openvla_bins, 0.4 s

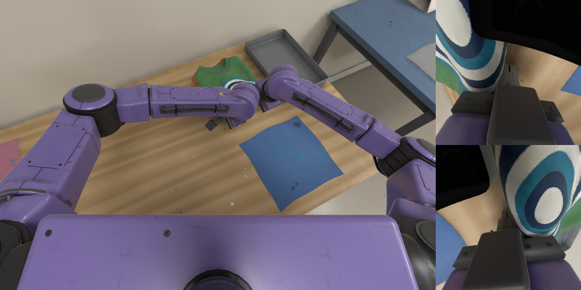R 139 -154 761, -17 6 98, -41 -91 -1, 2. L 29 -97 737, -17 7 98, 41 91 1, 2. Base. Head 0 66. Camera 653, 0 -41 -91

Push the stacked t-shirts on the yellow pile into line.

125 123 130 128 128 128 17 125 122 130 128 128 128 16 128 128 128 128 128
